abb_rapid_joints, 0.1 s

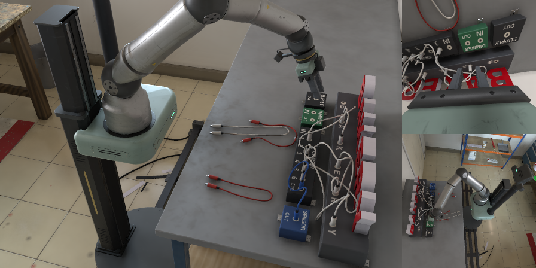R joints 11 42 52 101 -70 50 84, 602 218 976, 43 -6 -90, 14 99 0, 30. Torso joints 532. Base. Camera 589 -947 1764, -24 72 -65, 96 28 -4
MoveAbsJ [10.9,42.3,52.5,100.9,-70.1,50.1,83.9], vmax, fine, tool0;
g_MoveTo 30.2;
Set_torso [531.9];
Set_base [0.0,0.0,0.0];

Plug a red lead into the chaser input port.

MoveAbsJ [15.8,44.3,57.3,99.9,-61.3,53.0,70.8], vmax, fine, tool0;
Set_base [0.0,0.2,0.0];
